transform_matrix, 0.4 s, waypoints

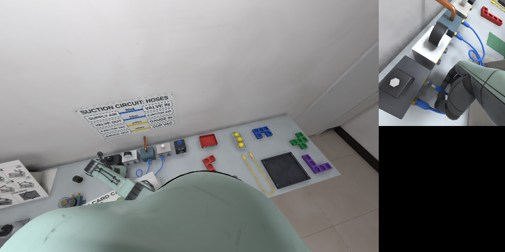R 178 578 49, -19 45 -87, 48 -73 -48, 0, tips 24 41 128, 25 67 131, 8 54 75, -14 52 67. Base. Head 20 55. Camera 98 26 993, 54 20 -82, 35 -94 0
matrix: 0.856 0.480 -0.190 0.178 0.510 -0.733 0.450 0.578 0.076 -0.483 -0.873 0.049; gripper: 0.000; thumb: 0.024 0.041 0.128; index: 0.025 0.067 0.131; middle: 0.008 0.054 0.075; ring: -0.014 0.052 0.067
base: 0.000 0.000 0.000
head: 0.353 0.953

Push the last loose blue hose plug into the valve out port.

matrix: 0.852 0.499 -0.157 0.181 0.508 -0.719 0.474 0.581 0.124 -0.484 -0.866 0.051; gripper: 0.001; thumb: 0.027 0.062 0.118; index: 0.030 0.046 0.116; middle: 0.008 0.053 0.076; ring: -0.014 0.051 0.068
